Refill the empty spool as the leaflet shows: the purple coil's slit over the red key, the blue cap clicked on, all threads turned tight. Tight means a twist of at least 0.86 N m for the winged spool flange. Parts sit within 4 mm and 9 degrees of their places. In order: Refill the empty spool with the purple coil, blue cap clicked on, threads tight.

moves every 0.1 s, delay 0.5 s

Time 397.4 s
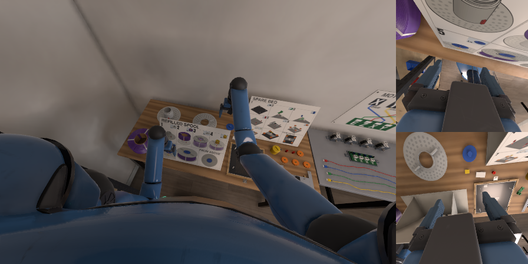C559 R545662368500600500598500482094e549626292 L450691322500600500598500483094e446654246

hold
R498501500501497500500 L499500499500504500500
R494502501501492500500 L498500497500511500496
R489504502502485500500 L496501494500520500500
R485505503504479500500 L494501491500528500496
R481507503505473500500 L492501490500535500500
R477509504505469501500 L492502488500540500496
R475509505505467502500 L491502487500543500500
R475509505505467502500 L491502488500545500496
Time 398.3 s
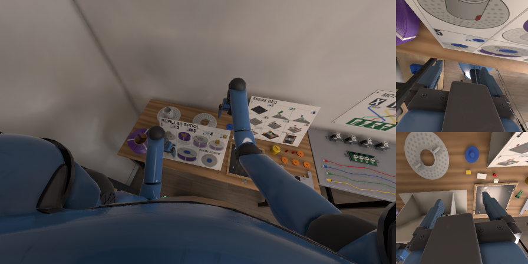C559 R544662369500600501600500491094e548627292 L449691321500600500596500471090e445654245

R477509504504470503500 L491502488500545500500
R480508503503474503500 L491502487500544500497
R484505502503479502500 L492501489500541500500
R489504501502485502500 L493501490500536500500
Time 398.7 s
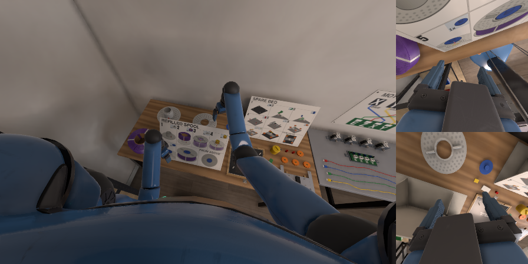C559 R535666371497600508594500534094e545628290 L446692317500600500565500424082e446654241

R494502500501491502500 L494501492500528501500
L496501494500519501500
L498501497500511500500
L499500499
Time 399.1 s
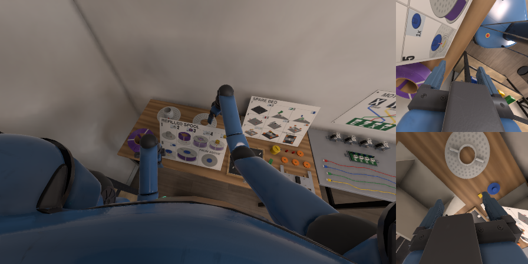C559 R525670373489599511570500571094e543629289 L442693311501600500503500400075e446654235

L500499500500501500500
R500500500
L500500500
B501501501
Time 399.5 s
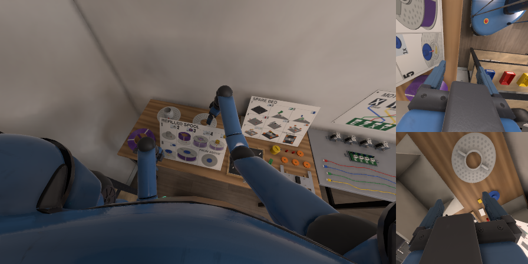C559 R523671373486598511562500579094e542629289 L440693308500600500466500406075e447653231

B505503504
B511506507
B516509510
B521512513
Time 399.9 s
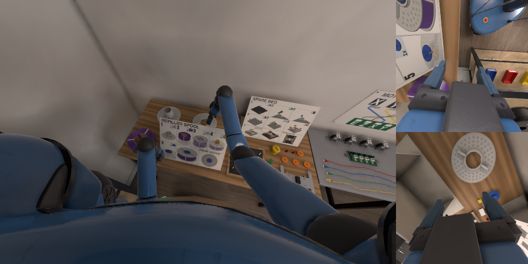C559 R523671373486598511562500579094e542629289 L440693308500600500463500407075e447653231

B525514517
B528516519
B530518520
B532519522
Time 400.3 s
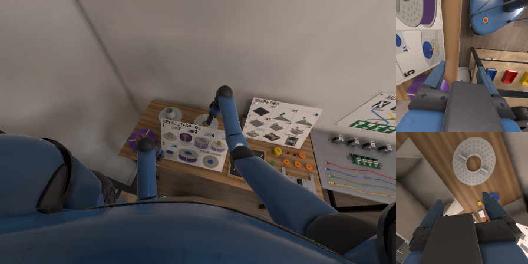C559 R522670374486598511562500578094e542629290 L439693309500600500464500407075e447653232

B534520523
B534520523
B534520523
B532519522
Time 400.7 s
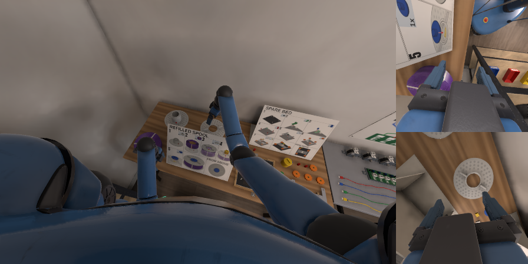C559 R523671373486598511562500578094e544629287 L439693308500600500464500407075e448653229

B531518521
B528516519
B524514517
B520512514
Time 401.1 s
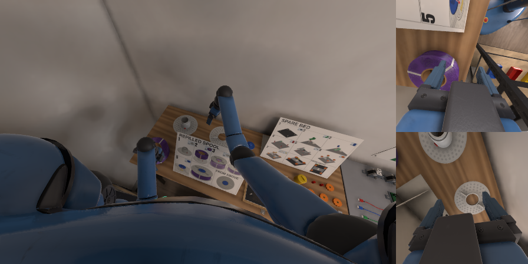C559 R523671373486598511562500578094e544629287 L439693308500600500464500407075e448653229

B516509511
B511506507
B506503504
hold
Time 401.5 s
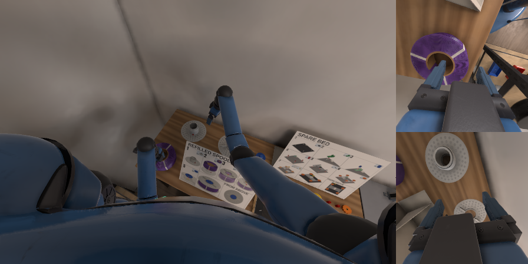C559 R523671373486598511562500578094e543629289 L440693308500600499464500407075e447653231

hold
hold
hold
hold
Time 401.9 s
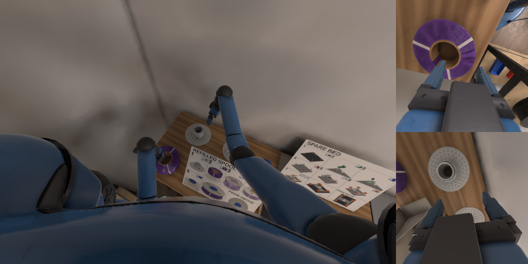C559 R523671373486598510562500578094e543629288 L440693308500600499464500407075e448653230

hold
R501508500501497501500 L506503506500508500500
R503517498502493503500 L514506511500518500500
R504523497503491505500 L523509517500529500500
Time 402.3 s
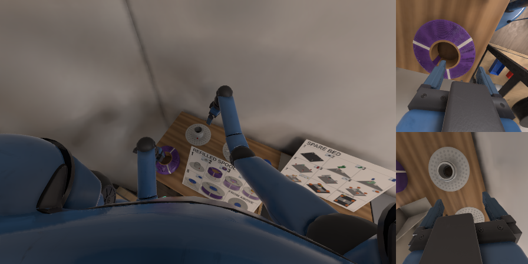C559 R523670373486598511562500578094e542629290 L439693308500600500464500407075e447653232

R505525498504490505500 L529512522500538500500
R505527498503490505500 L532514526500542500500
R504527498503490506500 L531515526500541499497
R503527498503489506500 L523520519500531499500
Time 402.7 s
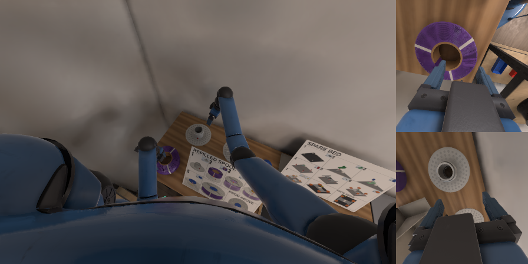C559 R523673373484598511559500581094e543629288 L442694310500600500455500411075e447653232

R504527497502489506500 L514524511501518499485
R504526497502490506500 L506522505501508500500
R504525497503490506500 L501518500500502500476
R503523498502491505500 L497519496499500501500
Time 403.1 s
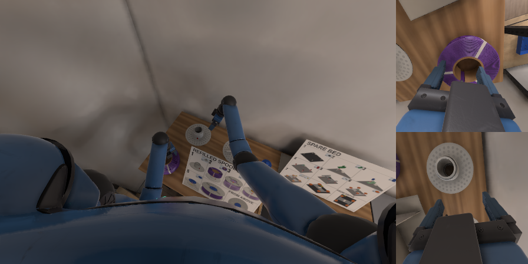C559 R525685372475596513546500589094e546633285 L454700320499600499414499450075e445654241

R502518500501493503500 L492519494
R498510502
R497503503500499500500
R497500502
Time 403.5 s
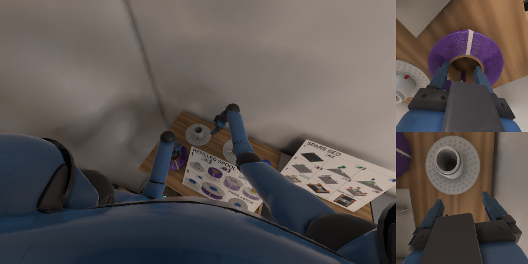C559 R526696371465593511533501594094e549633285 L460707326501600501404501473060e446654247

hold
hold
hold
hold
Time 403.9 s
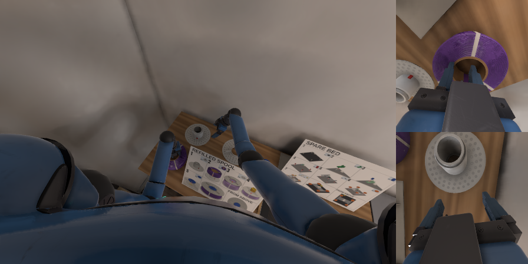C559 R527703370459591510522500597094e550632287 L461707327504600501404504474038e445654248

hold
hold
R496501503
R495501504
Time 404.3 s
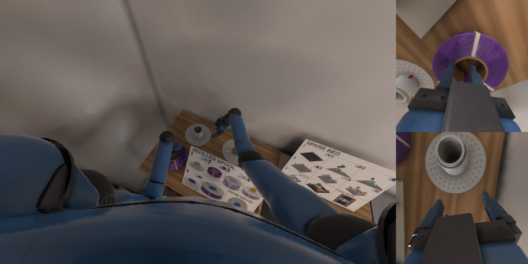C559 R527703371459591510522500597094e550632288 L461707327505600502404505474038e445654248

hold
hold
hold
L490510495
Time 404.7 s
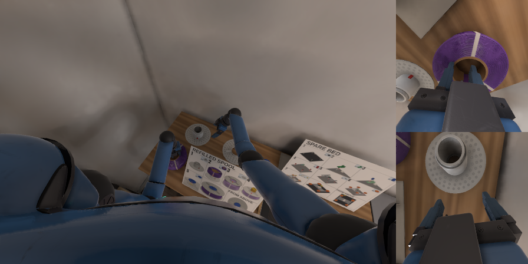C559 R527703371459591510522500597094e551632288 L461707327505600502404505474038e445654248

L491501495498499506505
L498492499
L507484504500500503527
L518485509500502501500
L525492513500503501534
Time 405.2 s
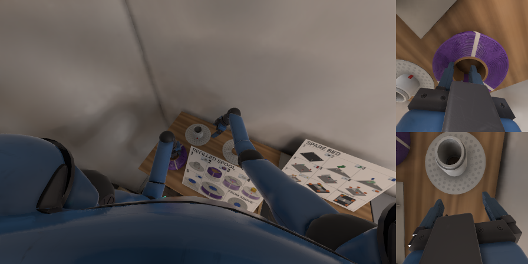C559 R526703371459591510522500597094e550631288 L461707327505600502404505474038e445654248

L523497512500503501500
L517498510
L508499506
hold
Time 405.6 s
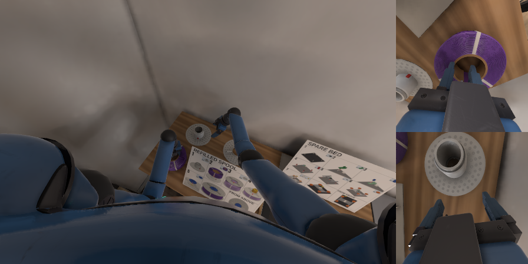C559 R527703370459591509522500597094e552631287 L462703325501600500404501474040e447654247

hold
hold
hold
hold
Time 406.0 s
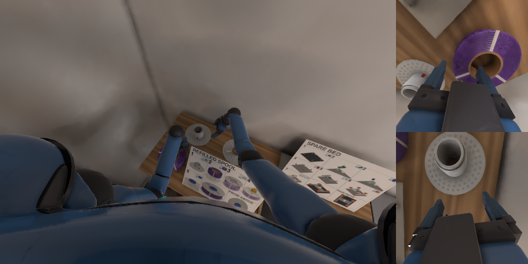C559 R526703371459591510522500597094e551631287 L471701331499600500403499477074e448654255

hold
hold
hold
hold
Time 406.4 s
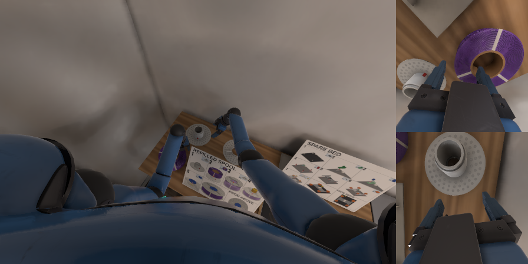C559 R527703370459591510522500597094e552631287 L472701331500600500403500477074e449654256

hold
hold
L501500499
hold
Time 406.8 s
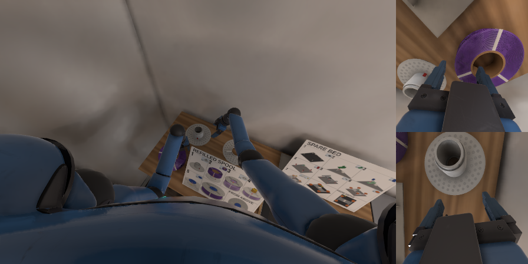C559 R527703370459591510522500597094e551631287 L472701331500600500403500477074e449654255

hold
hold
L497505498500501500500
L496511496500502500497
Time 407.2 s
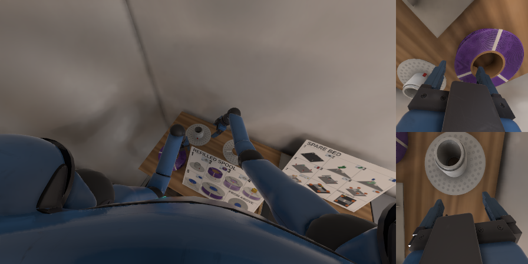C559 R527703370459591510522500597094e551631287 L472701331500600500403500477074e449654256

L497517496
L498520497500501500500
L499517499500501500488
L500513500
L500507500
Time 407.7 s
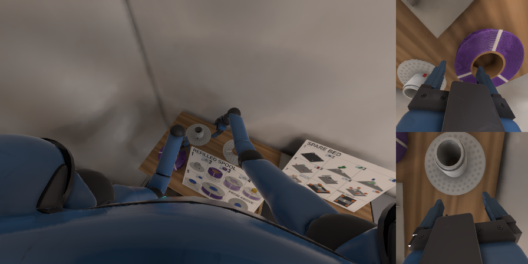C559 R527703370459591510522500597094e551631287 L472702331500600500402500478074e448654255

hold
hold
L500499499500500500476
hold
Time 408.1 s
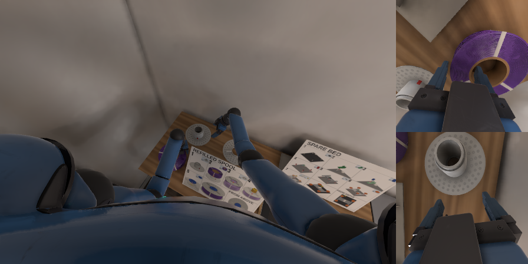C559 R527703370459591510522500597094e551631287 L471709329500600500402500480060e448654253

hold
hold
hold
hold
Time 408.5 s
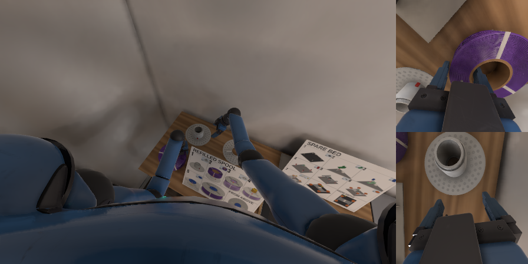C559 R527703370459591510522500597094e551631287 L471711329500600500402500480060e448654253

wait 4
L501491504500495500500
L502482509500490500500
L505472521500483501500
L510465531500476501500
L512464537500471501500
L512469539500468502500
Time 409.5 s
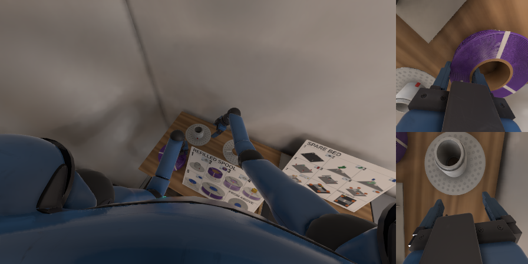C559 R527703370459591510522500597094e551631287 L471711329500600500402500480051e448654253

L509478537500468502500
L505486534500468502500
L502492530499467501500
L501495528499467501500
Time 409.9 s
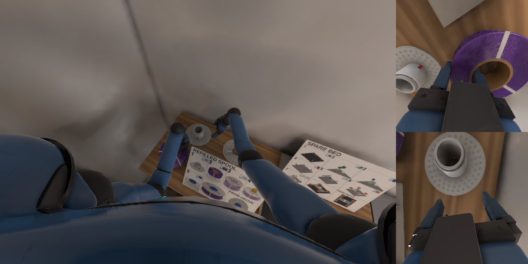C559 R527703370459591510522500597094e552631287 L474701338502600500411501454051e451653262

L500496525499467501500
L499496522499467501500
L499497519499467500500
L500497517499466500500
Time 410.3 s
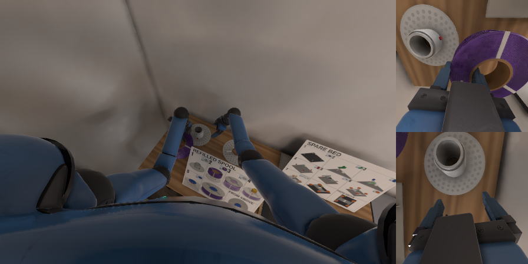C559 R527703370459591509522500597094e551631287 L477692352501600501440501420051e455647278

L500496514498466500500
L501496512498467500500
L502497509499467500500
L503496507499467499500
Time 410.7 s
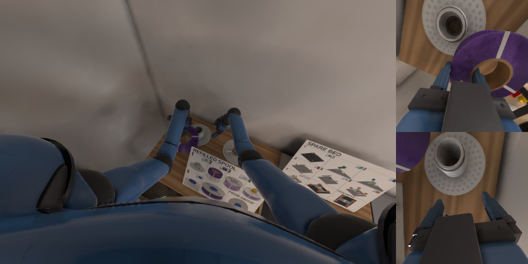C559 R527703370459591510522500597094e551631287 L478692366500600501495501400051e457642289

L505496506499467499500
L507496505499467499500
L509497502499470499500
L509496501499474498500
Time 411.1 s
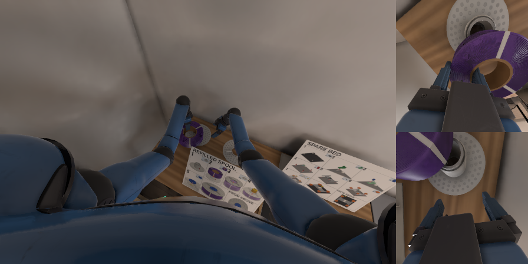C559 R527703370459591509522500597094e551631287 L478692374499600501547501412051e459638295

L507498500499481498500
L505500500499489498500
L502499499500495498500
L501497499
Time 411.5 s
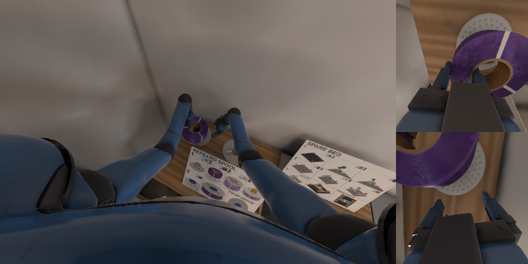C559 R527703370459591509522500597094e551631287 L480692377498600501585502447051e460635299

hold
L501497499499500497500
hold
hold
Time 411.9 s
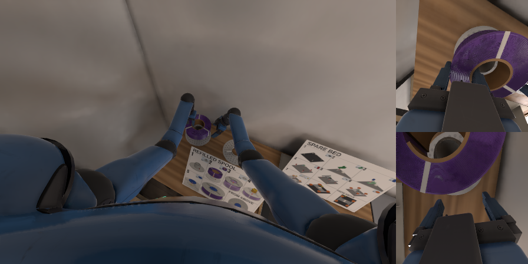C559 R527703370459591509522500597094e551631287 L483693377498600500597502475051e462633301

hold
L500496499500500498500
L500497498
L499500495503500496500
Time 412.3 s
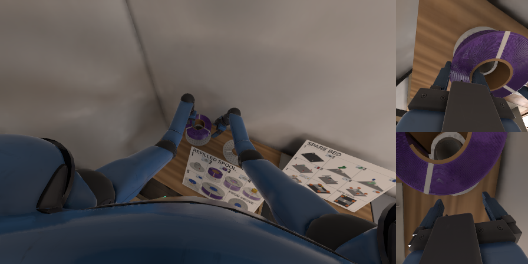C559 R527703370459591509522500597094e551631287 L483693377499600500597501477051e462634300

L497503493507500495500
L497505492507500495500
L499504495506500496500
L500501498503500497500
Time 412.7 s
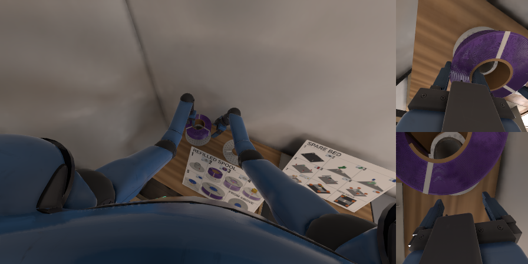C559 R527703370459591509522500597094e551631287 L483693377500600500597500477051e461634300

L501499501
L503498504500500498500
L503498504
R497500497500501500500 L502498501
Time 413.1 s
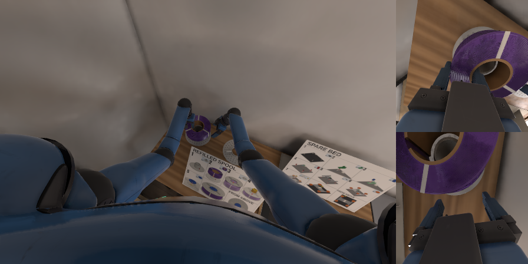C559 R527703370459591509522500597094e551631287 L482695375504599509597498477051e459639293

R494500495 L501499500498500499500
R492499495500501500500 L500501500496500500500
R492499496500502500500 L501500500495500500500
R493501496 L501500501494500500500
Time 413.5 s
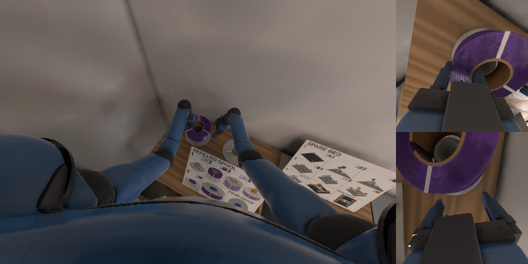C559 R527703370459591509522500597094e551631287 L483696376505599511597498477051e458640292

R494501496500501500500 L501500501494500501500
R496499497 L501498500496500500500
hold
hold
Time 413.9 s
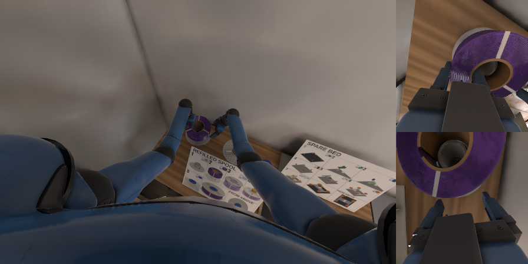C559 R524703369459591510524500597094e550633285 L483698377503600507597499477051e460638295

hold
hold
hold
R501499499
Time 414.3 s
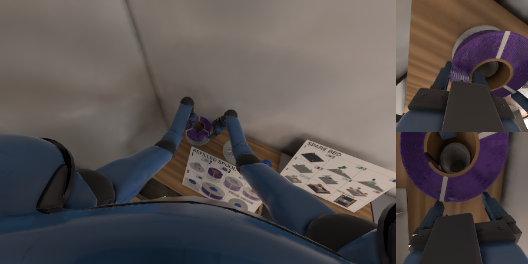C559 R522704368459591511525500597094e549634283 L483699377500600500597500477051e461634300

R502499497
R502498496 L501496499
hold
hold
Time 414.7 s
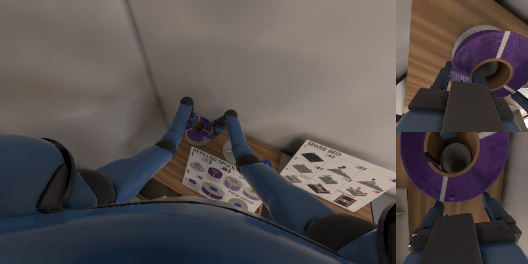C559 R522704368459591511525500597094e549634283 L483699377500600500597500477051e461634301

hold
hold
R498500501 L501501499
R496500502 L501505499
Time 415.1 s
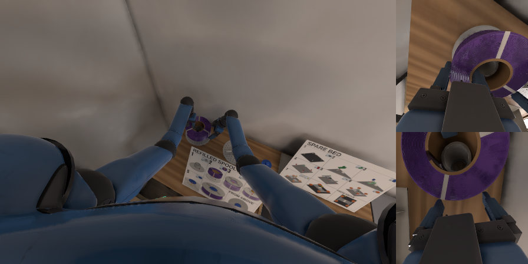C559 R522704367459591511525500597094e549635282 L483699377500600500597500477051e461634300

R495499502 L500506499
R495499501 L500504499
R496499501 L502501498
R495498501 L505499498
R494497501 L507497498
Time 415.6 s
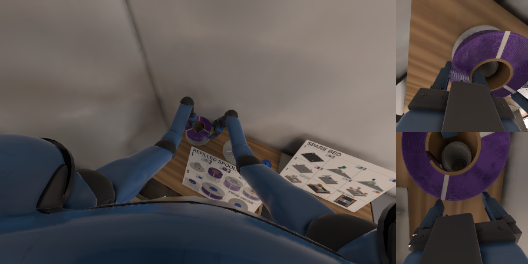C559 R522704367459591511525500597094e549635283 L483699377500600500597500477051e461634300

R493496501 L508499497500500500510
R492496501 L510500496500500499503
R490494501 L510500496499500498509
R491493501 L509499496
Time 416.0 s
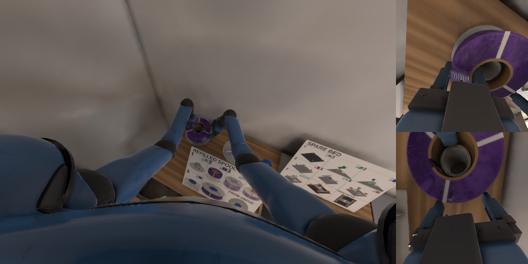C559 R521704368460591510526500597094e549633284 L483702377501600500597499477051e461634300

R491493501 L510498496500500499500
R490493501 L512499496500500499505
R490493501 L513499496500500498509
L512499496
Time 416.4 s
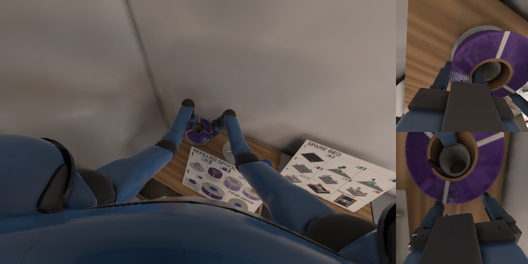C559 R520705368461592510526501597094e548633284 L484703377500600501597501477061e462633300

L511499496
L511499496
L511499496
R489498501 L511502496499500499506
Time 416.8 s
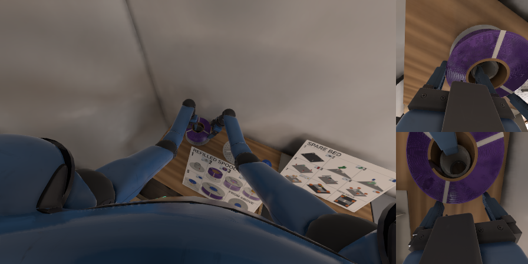C559 R521704368462592510526501596094e548633284 L485702377499600501597501477069e463633300

R489501501 L510505496
R489503502 L510508496
R490503502 L509509496
R490503501 L509508496
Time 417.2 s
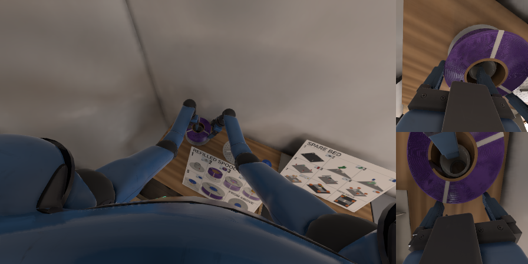C559 R521704368462592510527501596094e548633284 L486702377499600501597501477076e463633300

R490502501 L509507497
R490500501 L508505497
R490499502 L508503497
R490497502 L508502497
